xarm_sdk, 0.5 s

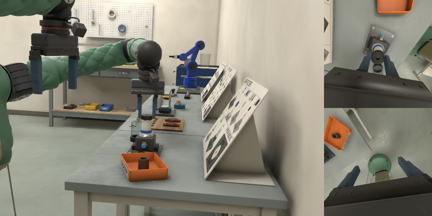R 541 -145 1060, 0 0 -100, -10 -99 0, 110. L 623 252 932, 0 0 -100, -93 -36 0, 37. Camera 1039 -846 1166, -31 93 -17, 95 32 5
right.set_servo_cartesian([540.9, -144.9, 1060.4, -180.0, -0.1, -5.7])
right.set_gripper_position(850)
left.set_servo_cartesian([623.2, 251.9, 931.7, -179.8, -0.1, -68.7])
left.set_gripper_position(284)

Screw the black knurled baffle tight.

right.set_servo_cartesian([540.8, -144.5, 1060.6, -180.0, -0.1, -5.7])
left.set_servo_cartesian([622.8, 252.1, 931.2, -179.8, 0.0, -131.8])
left.set_gripper_position(210)
